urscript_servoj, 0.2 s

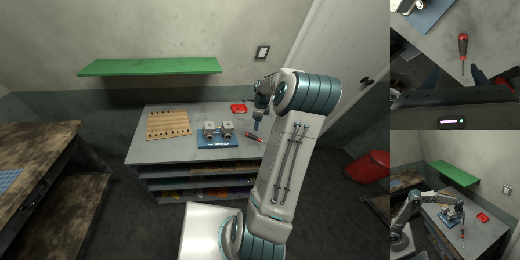R joints 11 32 4 88 -15 65 113, 591 -125 155, -8 -19 -98, 91 -41 0, 70. Torso joints 509. Camera 3 161 671, 69 9 -72, 13 -99 0
servoj([0.2001, 0.5546, 0.0721, 1.5296, -0.2646, 1.1284, 1.9730])
rq_move(93)
set_torso([0.509])

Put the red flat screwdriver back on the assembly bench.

halt
